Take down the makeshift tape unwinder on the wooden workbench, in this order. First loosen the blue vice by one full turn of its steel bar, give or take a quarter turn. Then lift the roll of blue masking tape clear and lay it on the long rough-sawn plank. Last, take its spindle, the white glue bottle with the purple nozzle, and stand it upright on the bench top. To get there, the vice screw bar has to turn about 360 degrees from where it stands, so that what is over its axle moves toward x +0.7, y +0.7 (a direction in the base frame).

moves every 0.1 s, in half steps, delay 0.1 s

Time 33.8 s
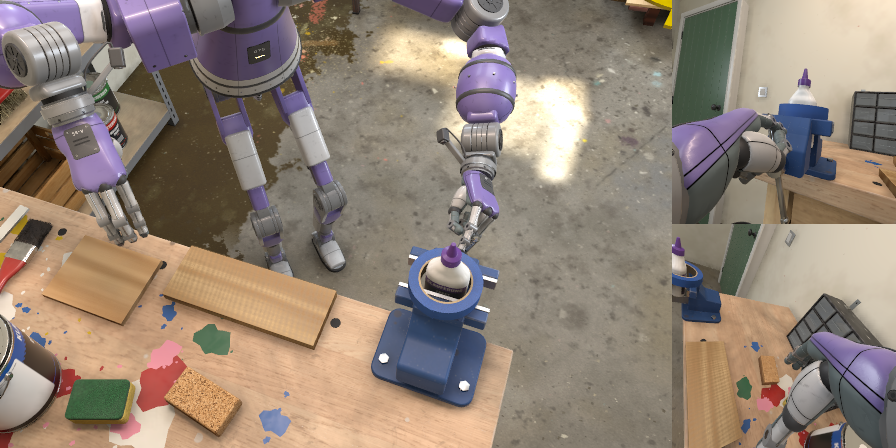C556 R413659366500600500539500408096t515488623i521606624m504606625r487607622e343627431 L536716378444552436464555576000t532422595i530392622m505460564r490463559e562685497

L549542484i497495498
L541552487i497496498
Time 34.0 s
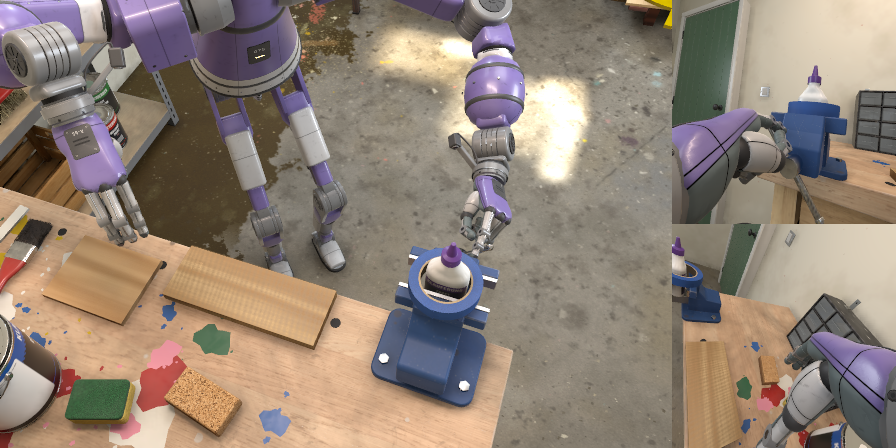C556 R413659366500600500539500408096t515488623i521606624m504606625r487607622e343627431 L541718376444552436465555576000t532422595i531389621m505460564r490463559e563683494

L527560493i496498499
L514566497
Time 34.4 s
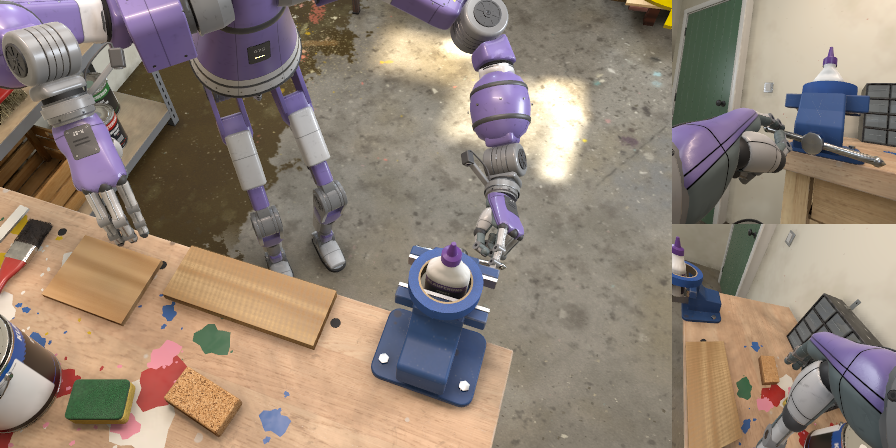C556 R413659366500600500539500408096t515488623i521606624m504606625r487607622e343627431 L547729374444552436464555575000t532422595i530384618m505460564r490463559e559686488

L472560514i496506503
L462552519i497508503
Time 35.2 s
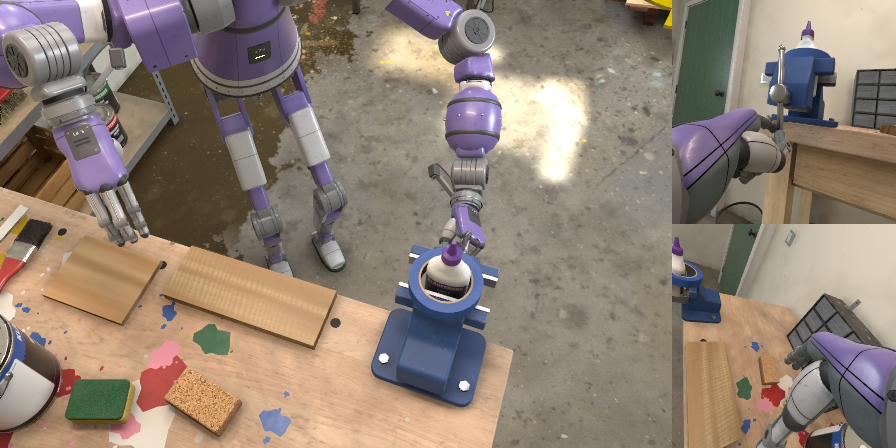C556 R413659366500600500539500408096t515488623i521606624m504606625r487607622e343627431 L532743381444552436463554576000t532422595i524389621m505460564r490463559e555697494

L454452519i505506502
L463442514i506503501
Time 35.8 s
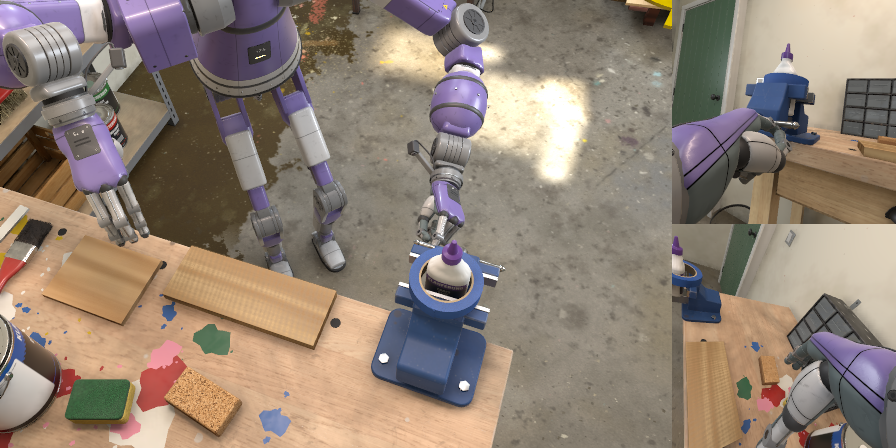C556 R413659366500600500539500408096t515488623i521606624m504606625r487607622e343627431 L522730386444553436463553576000t532422595i525399624m505460564r490463559e555702505

L523442488i507492497
L525454488i506489496
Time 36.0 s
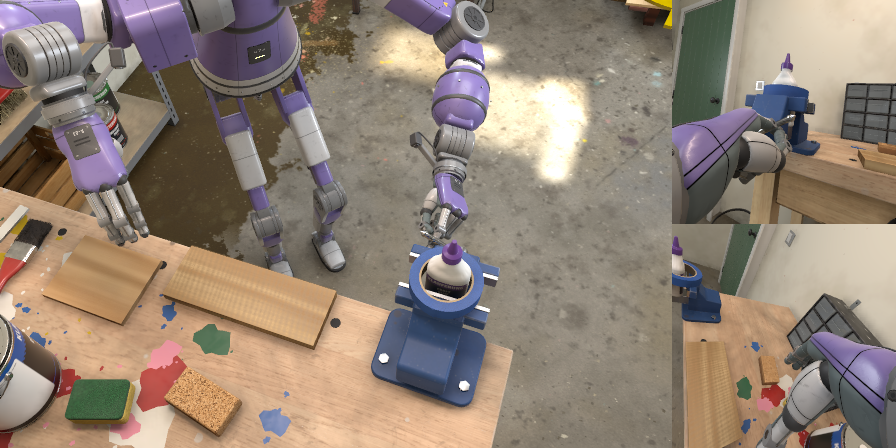C556 R413659366500600500539500408096t515488623i521606624m504606625r487607622e343627431 L524724385444553436463553576000t532422595i527402625m505460564r490463559e555701506

L524468493i504489496
L521482498i503492497
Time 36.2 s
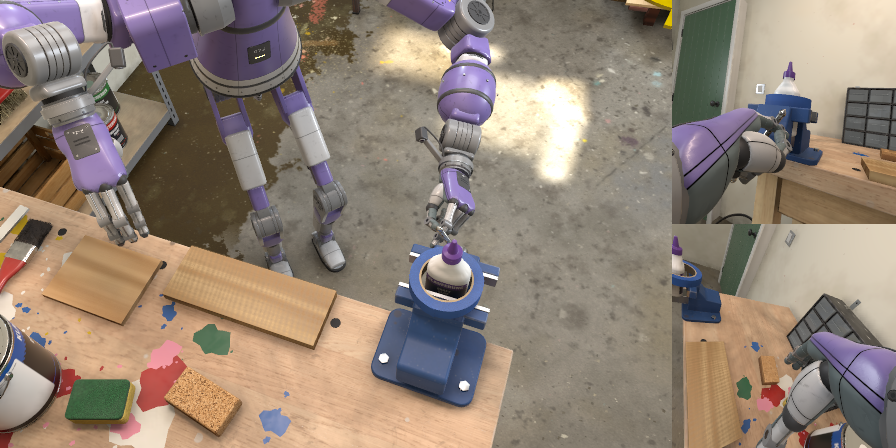C556 R413659366500600500539500408096t515488623i521606624m504606625r487607622e343627431 L526719384444552436464554576000t532422595i531398623m505460564r490463559e558697505

L513492513i502493497
L509500528i501494498
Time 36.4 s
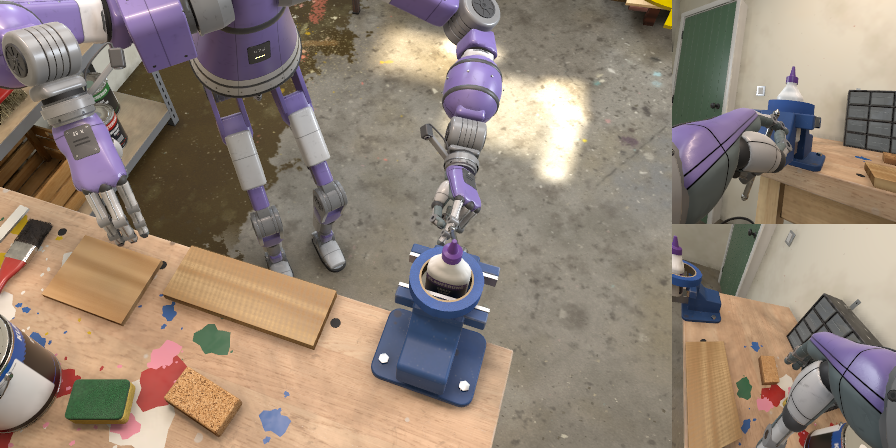C556 R413659366500600500539500408096t515488623i521606624m504606625r487607622e343627431 L528717384444552436464554576000t532422595i533393622m505460564r490463559e560693504

L510504552i497496499
L516506569i495501501
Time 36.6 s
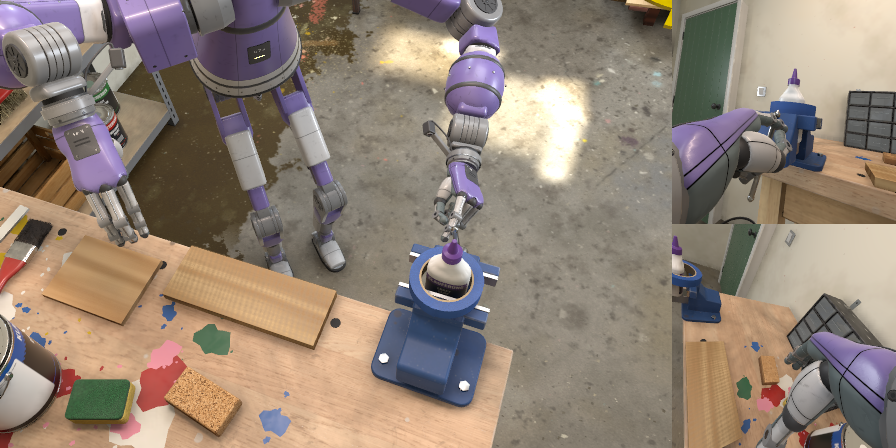C556 R413659366500600500539500408096t515488623i521606624m504606625r487607622e343627431 L529717386444552436464554576000t532422595i534388620m505460564r490463559e561691506

L518504568
L515504554i497503501
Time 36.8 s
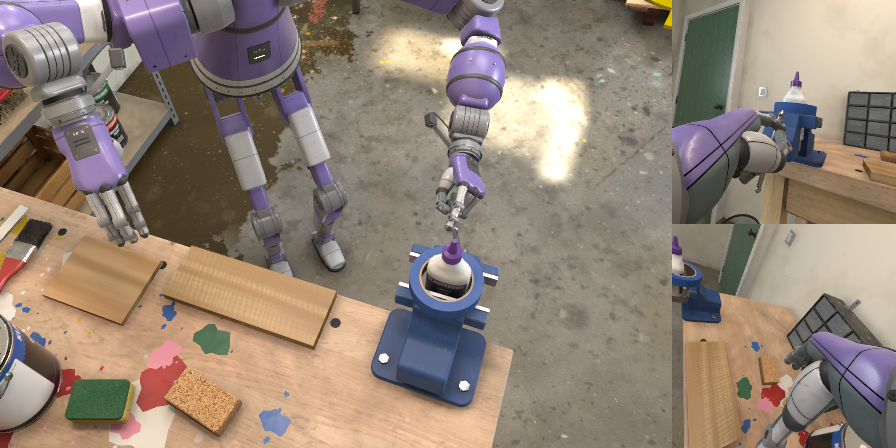C556 R413659366500600500539500408096t515488623i521606624m504606625r487607622e343627431 L531718393444552436464554576000t532422595i532387620m505460564r490463559e562688512

L506504531
hold
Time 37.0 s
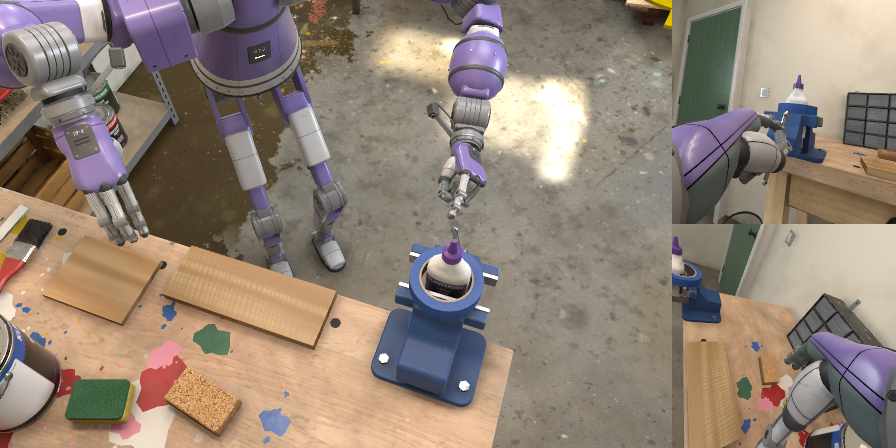C556 R413659366500600500539500408096t515488623i521606624m504606625r487607622e343627431 L533718399444552436464554576000t532422595i529389621m505460564r490463559e564685517

L500500500
hold
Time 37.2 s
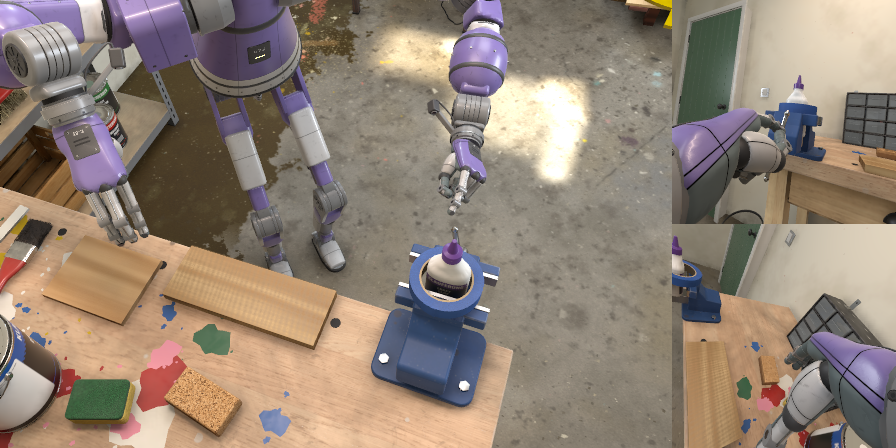C556 R413659366500600500539500408096t515488623i521606624m504606625r487607622e343627431 L533718401444552436464554576000t532422595i529390621m505460564r490463559e564684518

hold
hold
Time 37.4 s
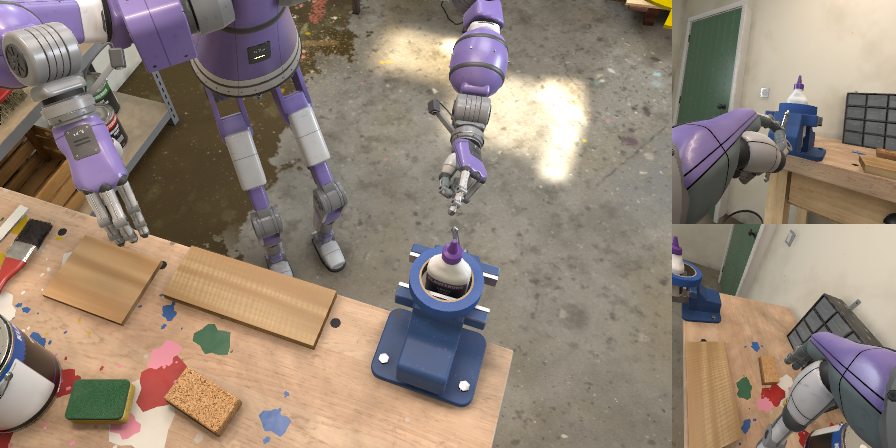C556 R413659366500600500539500408096t515488623i521606624m504606625r487607622e343627431 L533718401444552436464554576000t532422595i529390621m505460564r490463559e564684518

Lt501508510i499496499m500500505r500500501
Lt500537528i497490494m500492527r499500516
Lt492580529i494484490m499462549r498480546
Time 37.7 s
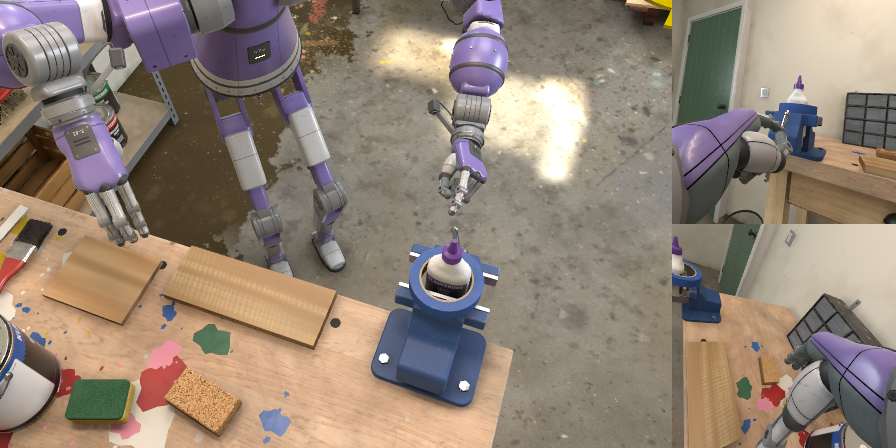C556 R413659366500600500539500408096t515488623i521606624m504606625r487607622e343627431 L533718401444552436464554576000t533426600i528388620m505460567r490463559e564684518

Lt484598506i493488491m499426542r497434553
Lt486576490i495489491m499418517r498414532
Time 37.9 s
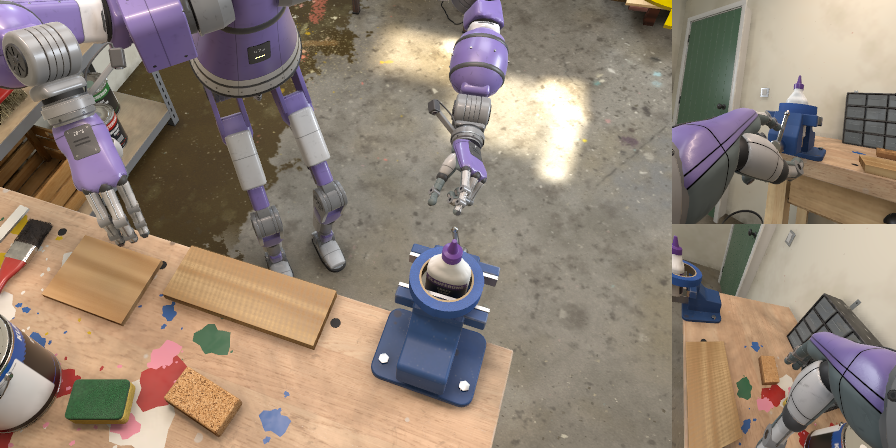C556 R413659366500600500539500408096t515488623i521606624m504606625r487607622e343627431 L533718401444552436464554576047t530473626i524378614m505443604r489458591e564684518

Lt491544481r499431504
Lt497518488m500477493r500467491
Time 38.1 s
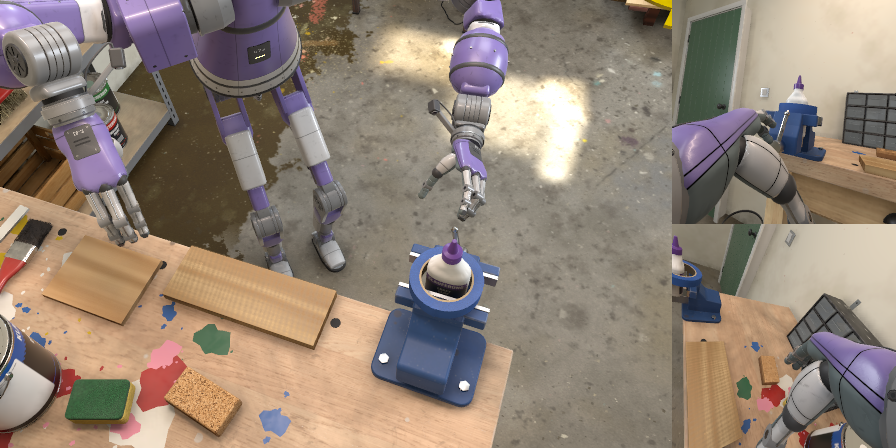C556 R413659366500600500539500408096t515488623i521606624m504606625r487607622e343627431 L533718400444552436464554576096t519524616i521373609m504384614r487394615e564684518

Lt498508493i500499499m500492497r500485493
Lt498503497m500497499r500491495
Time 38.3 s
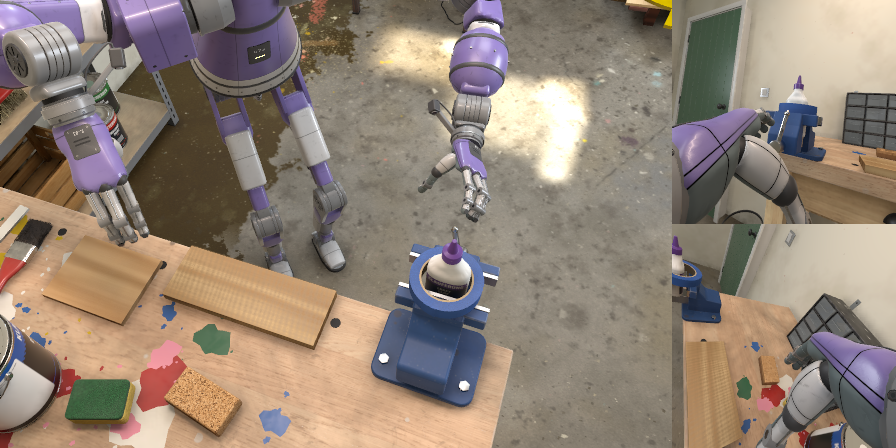C556 R413659366500600500539500408096t515488623i521606624m504606625r487607622e343627431 L533718400444552436464554576096t517535608i521370607m504372609r487377609e564684518

L503498500m500498499
L515492493503496500500
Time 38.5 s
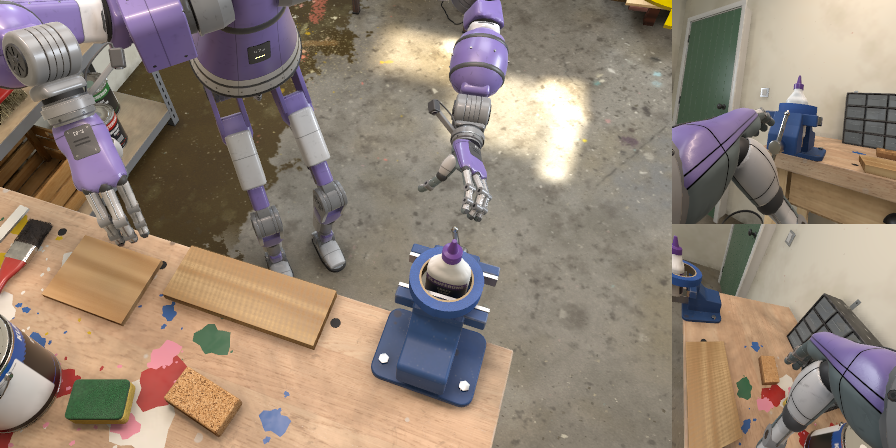C556 R413659366500600500539500408096t515488623i521606624m504606625r487607622e343627431 L533718400444552436464554576096t516536607i521371607m504370609r487370605e564684518

L534484483504492501500t499500499
L555476470509486503500
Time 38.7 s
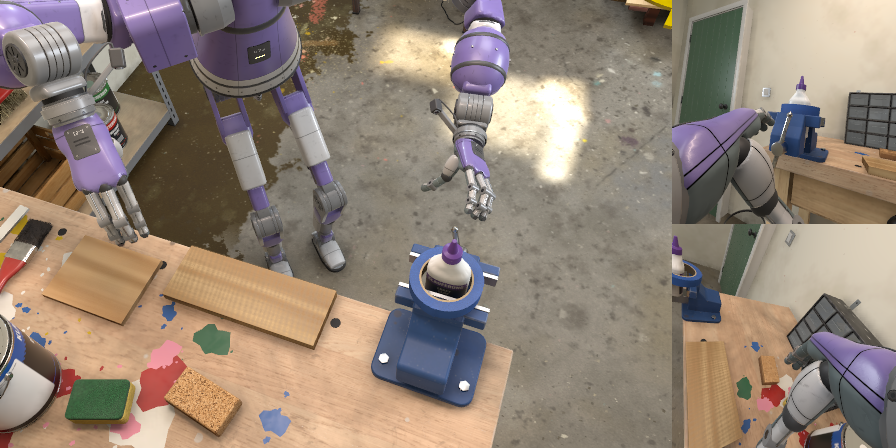C556 R413659366500600500539500408096t515488623i521606624m504606625r487607622e343627431 L535717400445553435462553576096t516536607i521371607m504370608r487369605e564683518

L572468461511482503500
L579460451513480504500
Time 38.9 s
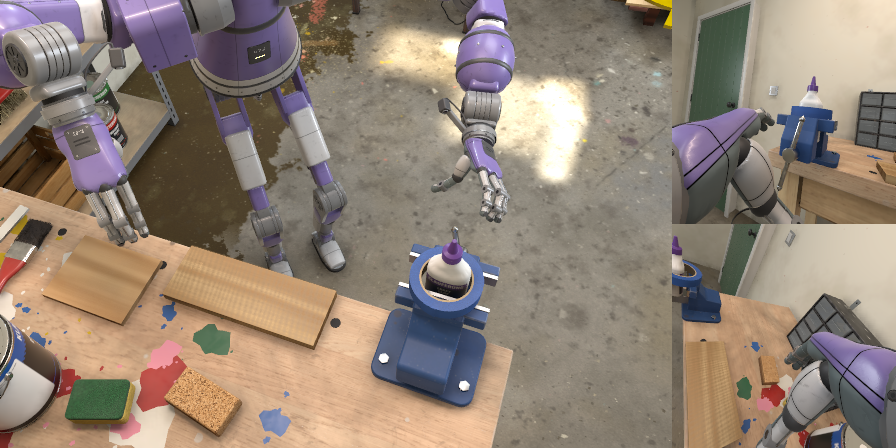C556 R413659366500600500539500408096t515488623i521606624m504606625r487607622e343627431 L541715396448554434458550575096t515536606i521371607m504370608r487369604e564683517

L579454445516480504500
L576450437521480504500
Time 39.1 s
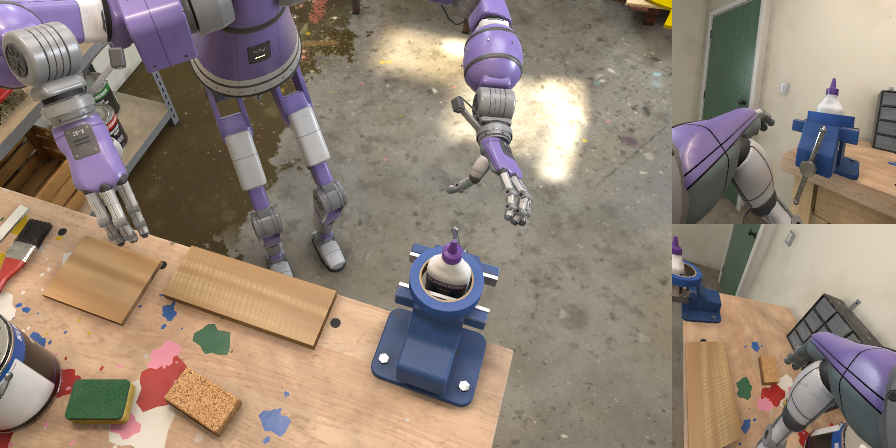C556 R413659366500600500539500408096t515488623i521606624m504606625r487607622e343627431 L549710391451556434452546575096t515536606i521371607m504370608r487369604e564684515

L566444430527478504500
L540442422531480505500
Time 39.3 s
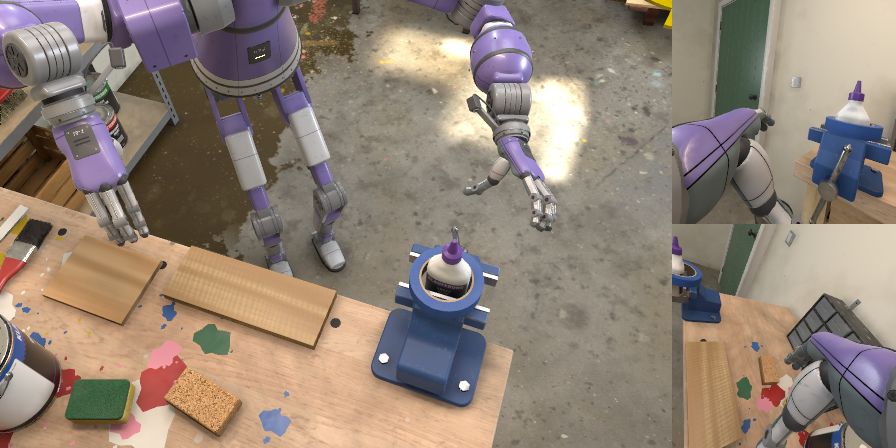C556 R413659366500600500539500408096t515488623i521606624m504606625r487607622e343627431 L557705384455561435446539575096t515536606i521371607m504370608r487369604e563687510

L513444415535482504500
L482446412537486502500
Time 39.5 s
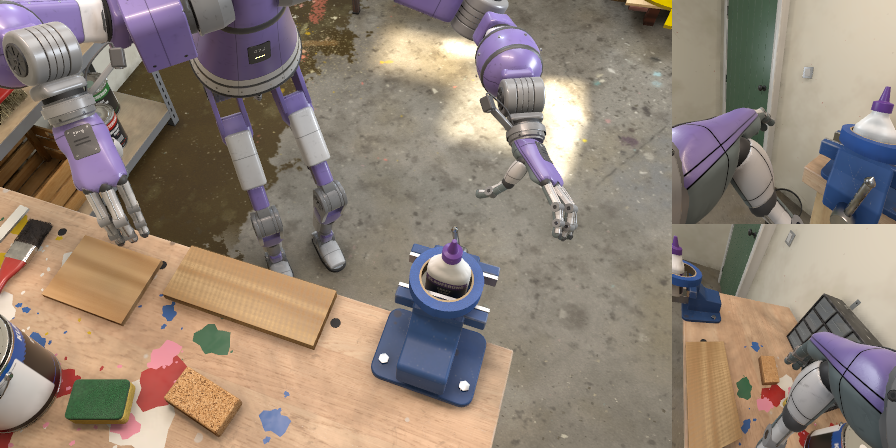C556 R413659366500600500539500408096t515488623i521606624m504606625r487607622e343627431 L560700376457567440441529575096t515536606i521371607m504370608r487369604e562687501

L454450416537486500500
L431452424535488495500
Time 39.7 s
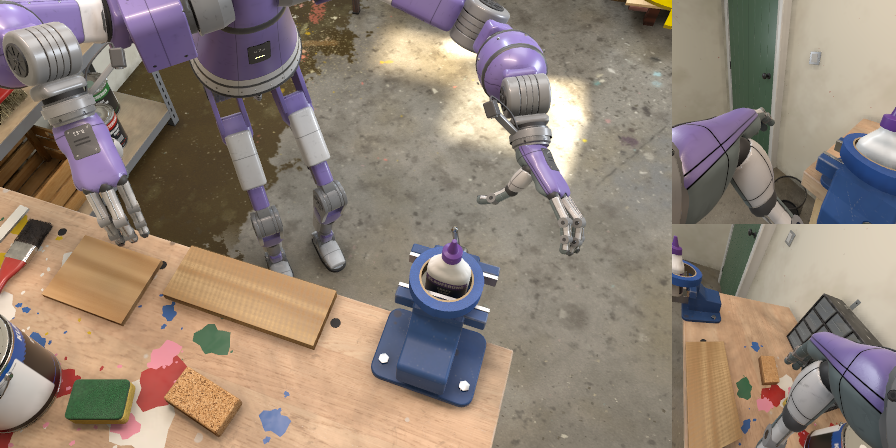C556 R413659366500600500539500408096t515488623i521606624m504606625r487607622e343627431 L558695368459574448437518575096t515536606i521371607m504370608r487369604e560685487

L419450431534488491500
L415454444530488490500
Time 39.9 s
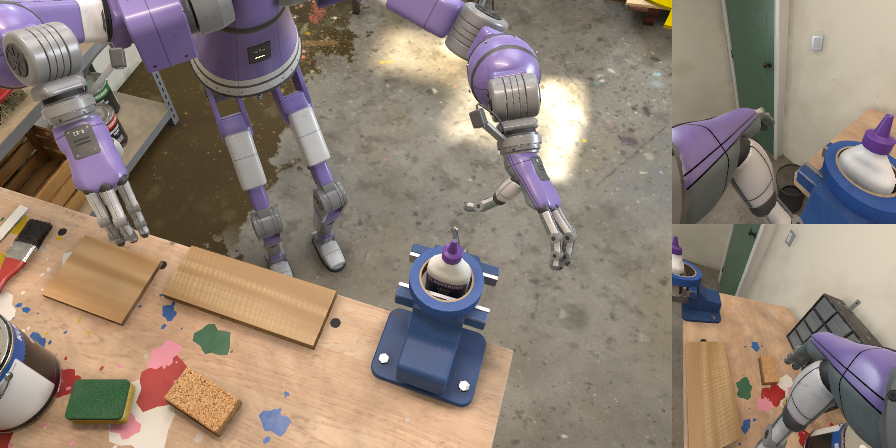C556 R413659366500600500539500408096t515488623i521606624m504606625r487607622e343627431 L550690360462581456434509574096t515536606i521371607m504370608r487369604e556680474

L416458454525488491500
L432466467521490493500
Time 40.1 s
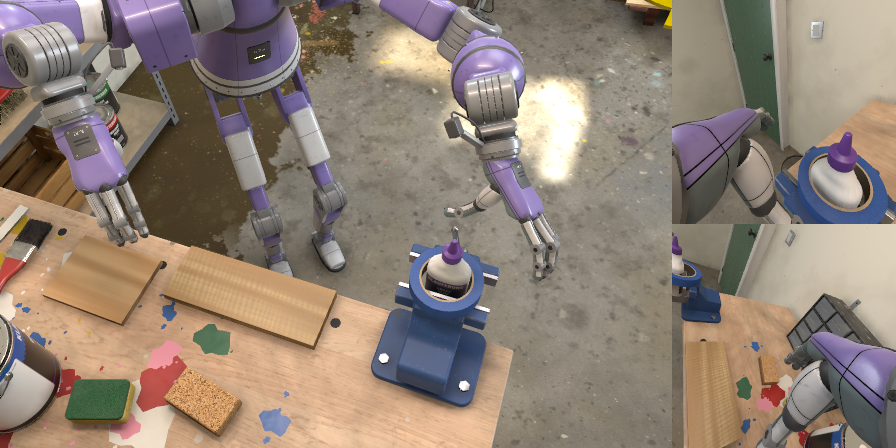C556 R413659366500600500539500408096t515488623i521606624m504606625r487607622e343627431 L542685355466587463431504572096t515536606i521371607m504370608r487369604e550674463

L450474476514494494500
L474486489
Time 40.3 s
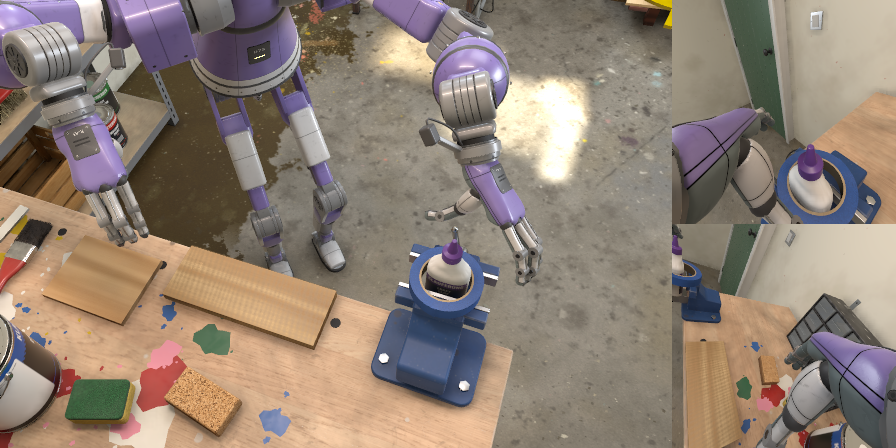C556 R413659366500600500539500408096t515488623i521606624m504606625r487607622e343627431 L535682352469590468428500570096t515536606i521371607m504370608r487369604e544669455

L491496497501500499500
hold
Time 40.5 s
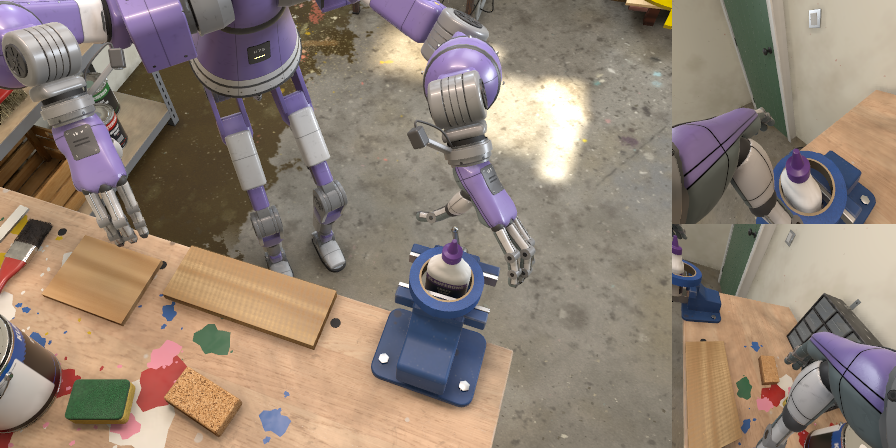C556 R413659366500600500539500408096t515488623i521606624m504606625r487607622e343627431 L533681351471591470428500569096t515536606i521371607m504370608r487369604e541667452

L500500500500500500500
L499502499t500497503i500503503m500503503r500503503
L494516494t500492507i500509507m500509507r500508507
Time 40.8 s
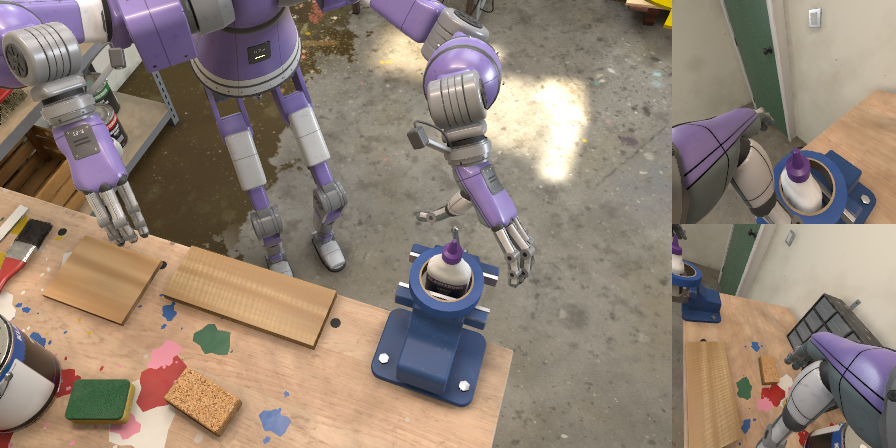C556 R413659366500600500539500408096t515488623i521606624m504606625r487607622e343627431 L533681351471591470428500569096t515536606i521371607m504370608r487369604e541667452

L490532490t500491508i500503502m500502501r500506505e496510499
L486542486t500492505i500505502m500503500r500506504e493514496
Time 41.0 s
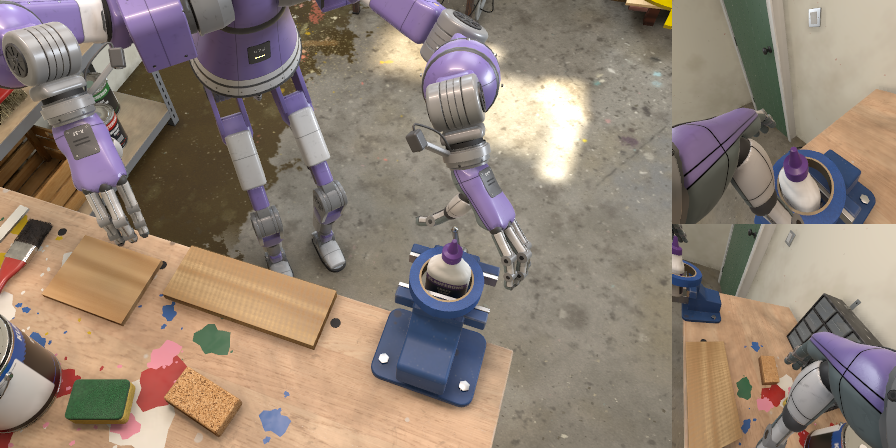C556 R413659366500600500539500408096t515488623i521606624m504606625r487607622e343627431 L532683350471591470428500570096t515532610i521376612m504375613r487374609e541667452

L484544485t500501500i500503503m500503503r500503502e490516496
L484542487t500501500i500502503m500503504r500504503
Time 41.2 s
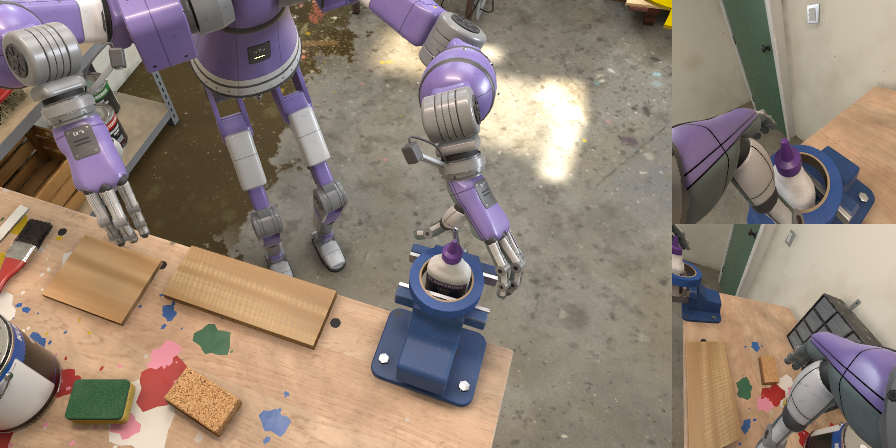C556 R413659366500600500539500408096t515488623i521606624m504606625r487607622e343627431 L531688349471591470428500570096t515527614i521377612m504375611r487377611e540668452

L489534489t500501500i500502502m500503503
L494522494t500498501i500503502m500504503r500502502
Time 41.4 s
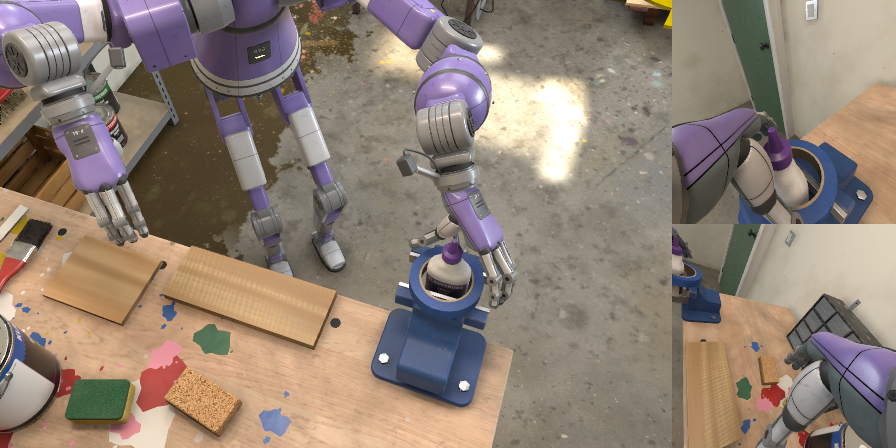C556 R413659366500600500539500408096t515488623i521606624m504606625r487607622e343627431 L529692348471591470428500570096t515529613i521378614m504377615r487379612e539670451

L497508497t500497502
Lt500494503i500505503m500503501
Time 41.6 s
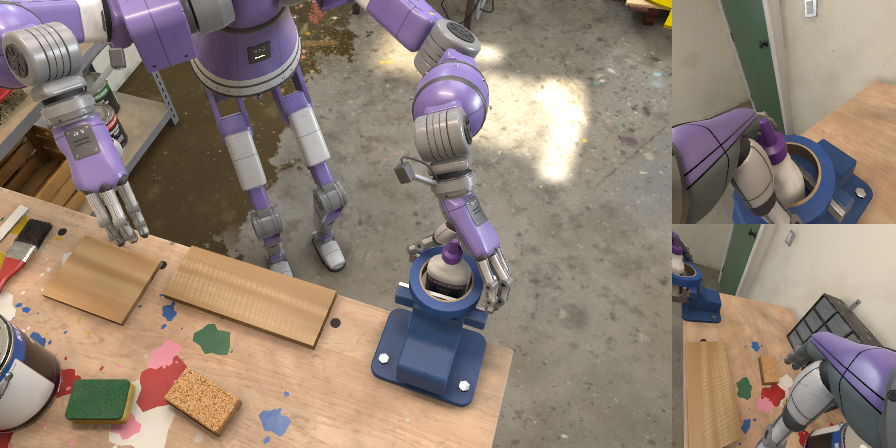C556 R413659366500600500539500408096t515488623i521606624m504606625r487607622e343627431 L529694347471591470428500570096t515527614i521380615m504379616r488380613e538672451

Lt500499501i500501501m500501501
Lt500497502i500502501m500501501r500505503
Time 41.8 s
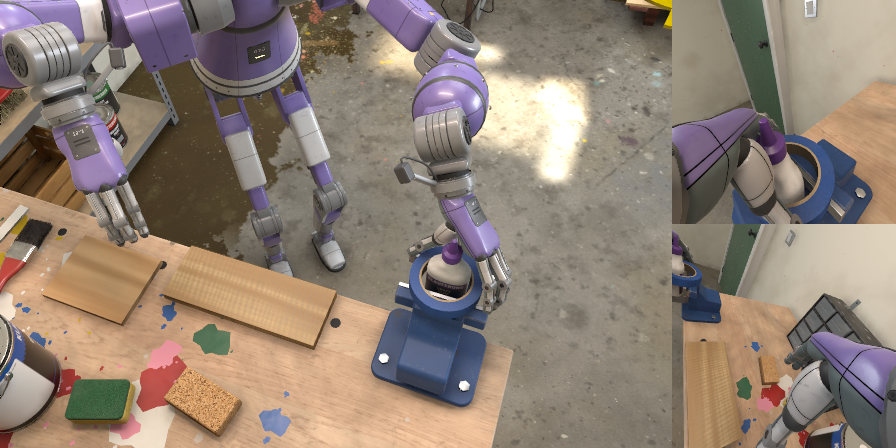C556 R413659366500600500539500408096t515488623i521606624m504606625r487607622e343627431 L529694347471591470428500570096t515524616i521383617m504381617r488380614e538672451

Lt500501500r500503502
Lt500495503i501506505m500506505r500507505
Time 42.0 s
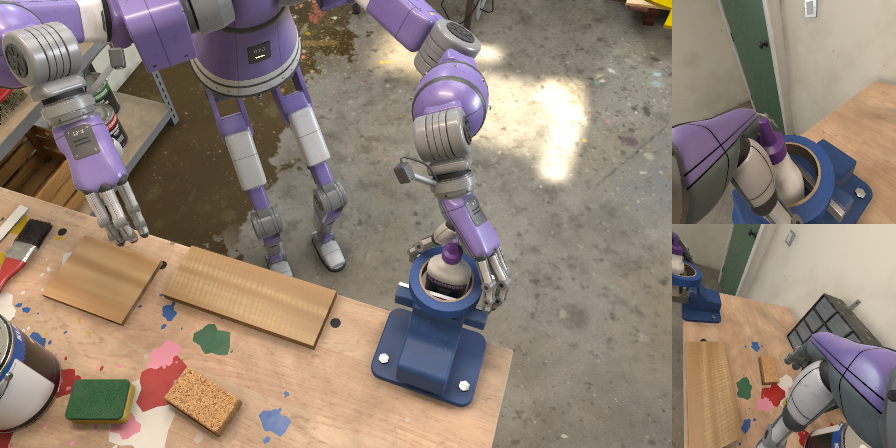C556 R413659366500600500539500408096t515488623i521606624m504606625r487607622e343627431 L529694347471591470428500570096t515524616i521383617m504381618r488382615e538672451

Lt500490506i501510507m500512507r500511506
Lt500489506i500512507m500513506r500512505
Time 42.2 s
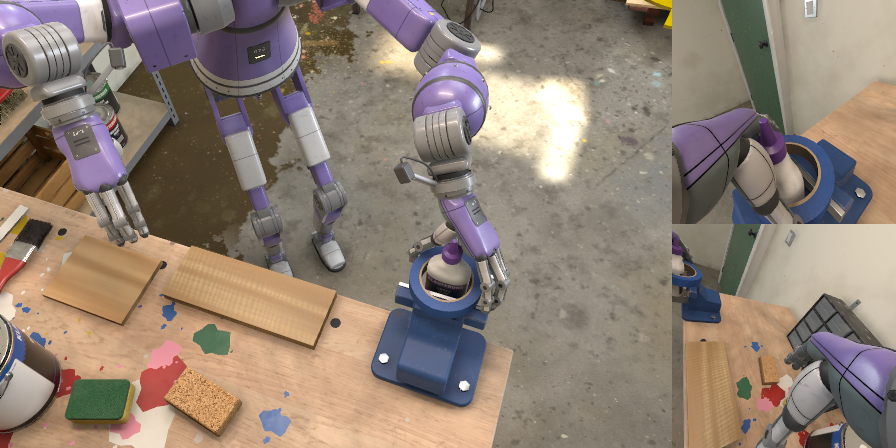C556 R413659366500600500539500408096t515488623i521606624m504606625r487607622e343627431 L529694347471591470428500570096t515522618i521385619m504384620r488385617e538672451

Lt500498502i500514505m500513504r500513503
Lt500506496i500506502m500512501r500510501
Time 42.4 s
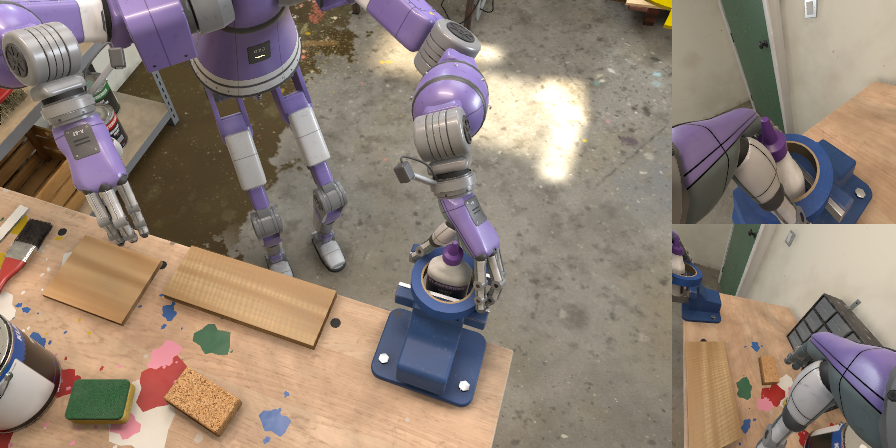C556 R413659366500600500539500408096t515488623i521606624m504606625r487607622e343627431 L529693347471591470428500570096t515518621i521391623m504393624r488394621e538672451

Lt500498500i500504501m500499500r500503500
Lt500478507i499504501m500497500
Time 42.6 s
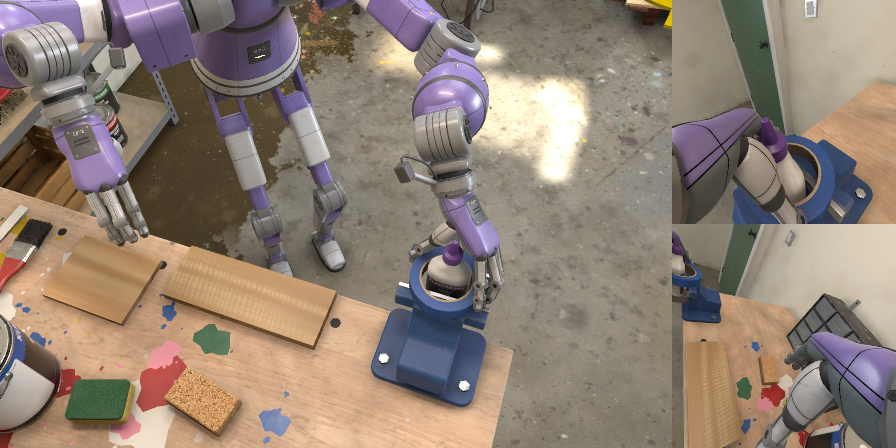C556 R413659366500600500539500408096t515488623i521606624m504606625r487607622e343627431 L529694347471591470428500570096t515523618i521396624m504399625r488401622e538672451

Lt500468509i499506502m500497500
Lt500468508i499511504m500505501
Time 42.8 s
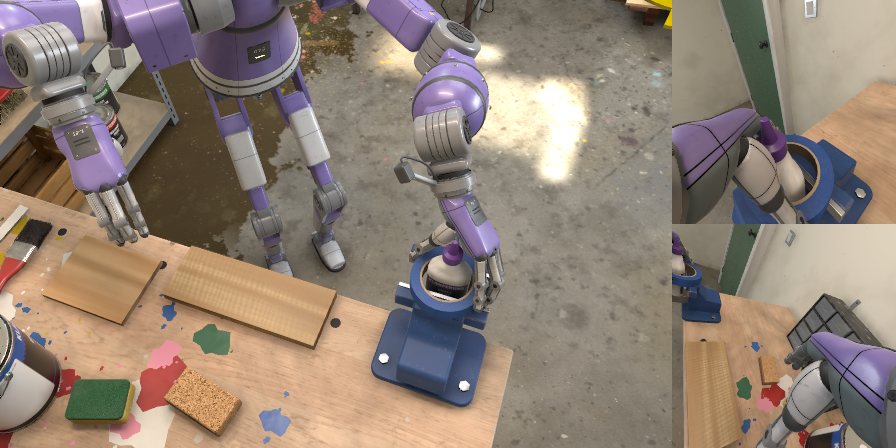C556 R413659366500600500539500408096t515488623i521606624m504606625r487607622e343627431 L529693347471591470428500570096t515517621i521393624m504395625r488399621e538672451

Lt499473506i500515505m500507501r500504501
L501502499t499475505i499519505m500509501r500506501
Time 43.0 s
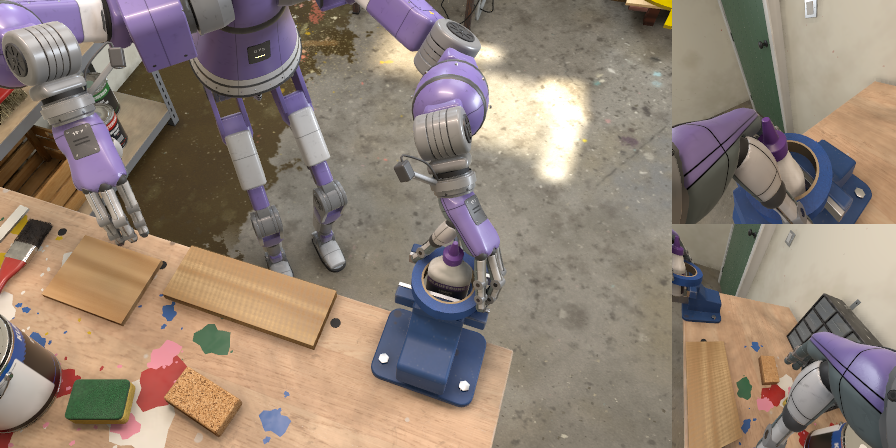C556 R413659366500600500539500408096t515488623i521606624m504606625r487607622e343627431 L529693347470591470428500570096t516514622i521390622m504393625r487397621e538671451

L503500503t498475505i499518505m500508501
L503494508
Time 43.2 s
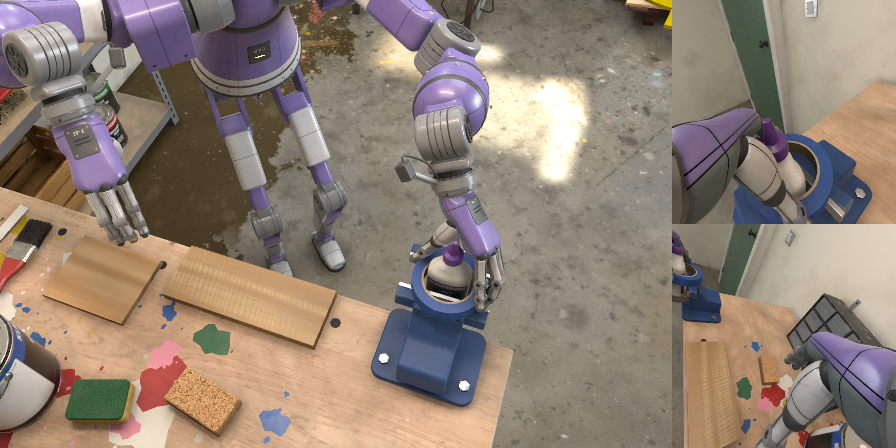C556 R413659366500600500539500408096t515488623i521606624m504606625r487607622e343627431 L529693347470591470428499569096t516515622i521392623m504394625r487399621e538671451

L504488513t498474506r501503501
L506484511
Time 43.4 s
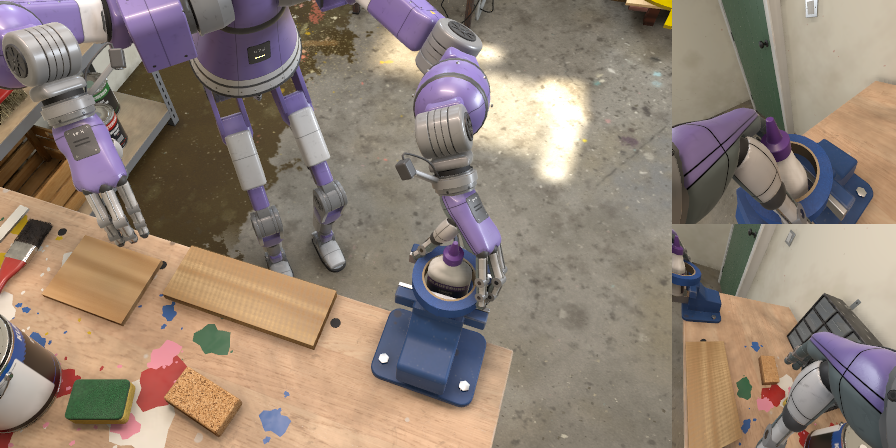C556 R413659366500600500539500408096t515488623i521606624m504606625r487607622e343627431 L529693348471591470428500569096t515515622i521392623m504395625r487399621e539672451

L504484510
L503482508
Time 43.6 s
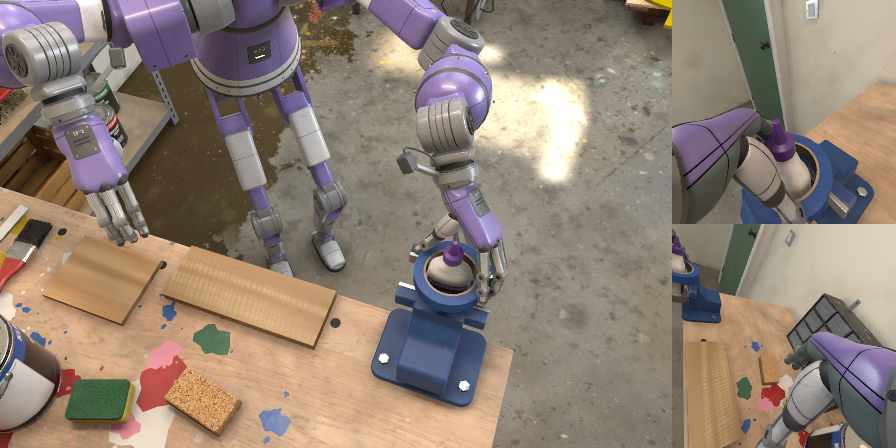C556 R413659366500600500539500408096t515488623i521606624m504606625r487607622e343627431 L530691350471591470428500569096t514516622i521392623m504394625r487399622e540671452

L501472504
L501460501
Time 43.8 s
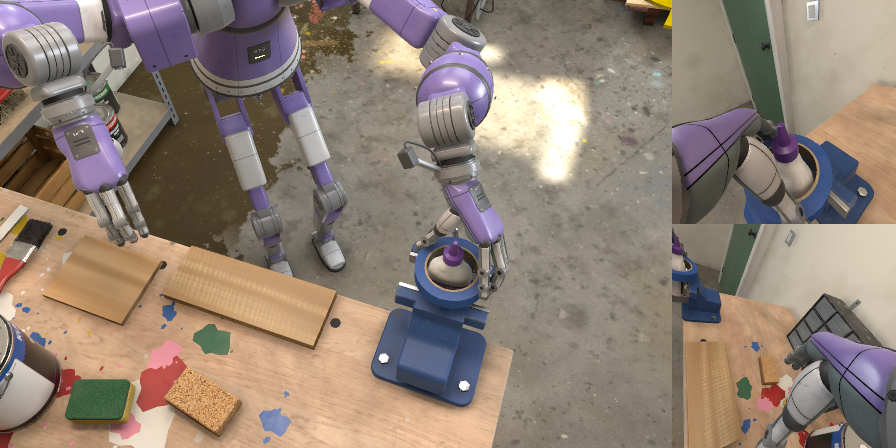C556 R413659366500600500539500408096t515488623i521606624m504606625r487607622e343627431 L530689350471591470428500569096t514516621i521392623m504394625r487399622e541671453

L500452500
L500446500
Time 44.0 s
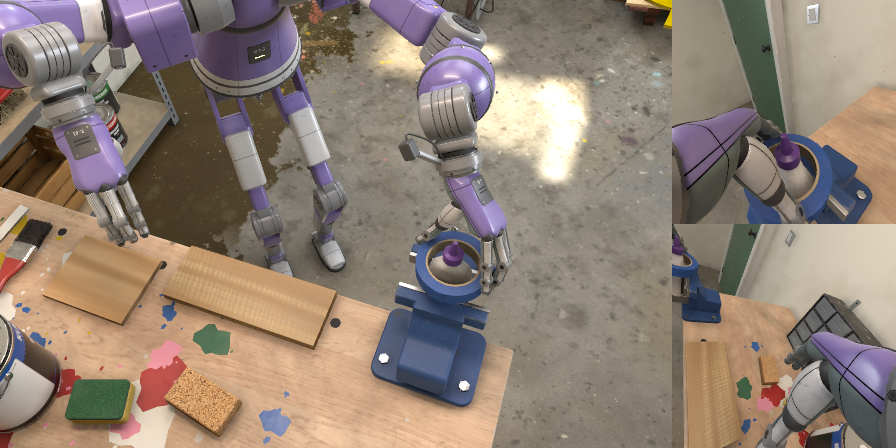C556 R413659366500600500539500408096t515488623i521606624m504606625r487607622e343627431 L530685350471591470428500569096t514516621i521392623m504394625r487399622e541669452

L500434500
L499420501
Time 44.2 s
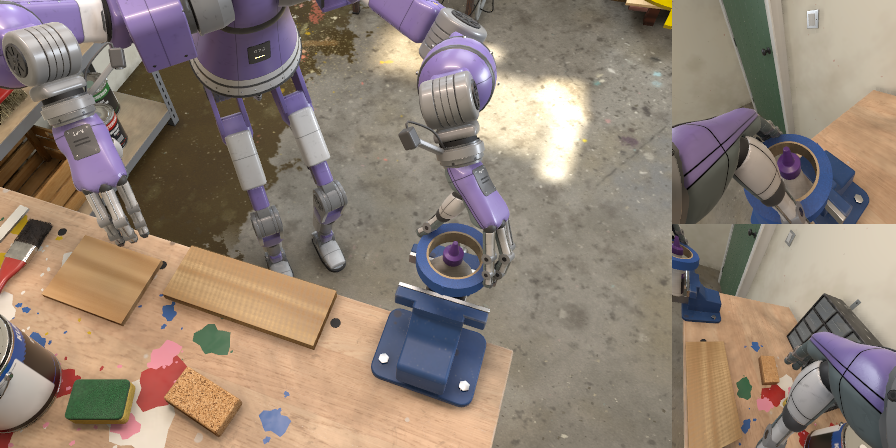C556 R413659366500600500539500408096t515488623i521606624m504606625r487607622e343627431 L530679350471591470428500570096t514516621i521392623m504394625r487399622e540666451

L493406501
L482404502t501474506i499515504e480436483
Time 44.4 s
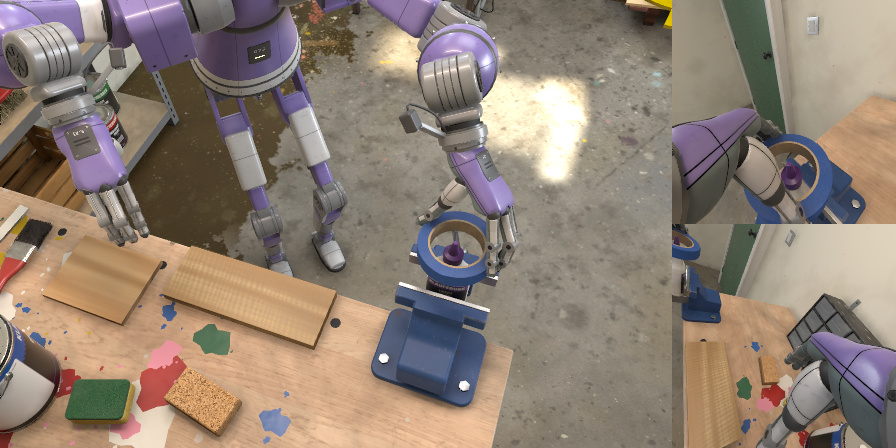C556 R413659366500600500539500408096t515488623i521606624m504606625r487607622e343627431 L530670350470591470428500570096t514516621i521392623m504394625r487399622e539662450

L455428503e479450485
L425460508
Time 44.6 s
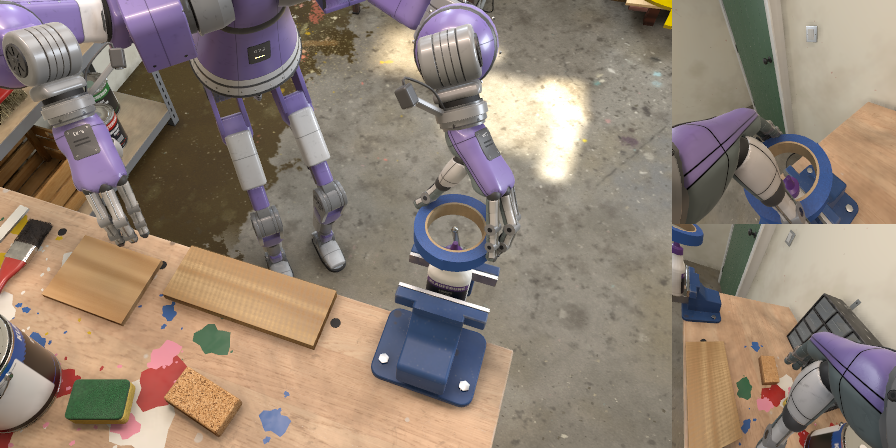C556 R413659366500600500539500408096t515488623i521606624m504606625r487607622e343627431 L528660351470591470428500569096t515515622i521392623m504394625r487399622e537655448

L405488511
L397508511
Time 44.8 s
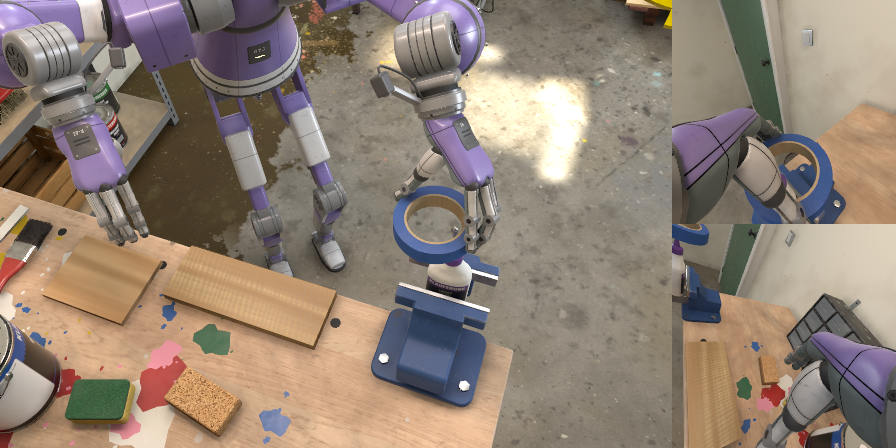C556 R413659366500600500539500408096t515488623i521606624m504606625r487607622e343627431 L519657352471591470428500569096t515515622i521392623m504394625r487399622e535652447

L403534511
L405552511
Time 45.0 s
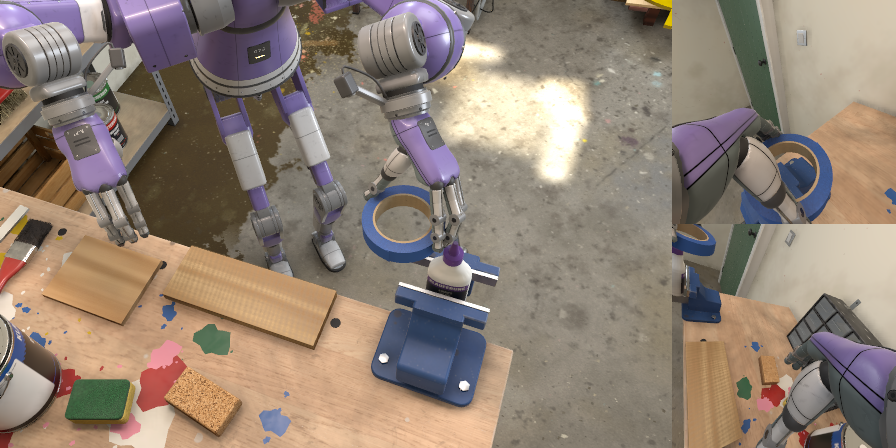C556 R413659366500600500539500408096t515488623i521606624m504606625r487607622e343627431 L508659353471591469428500569096t515515622i521392623m504394625r487399622e532653445

L412566509e480538489
L415572509e477540489
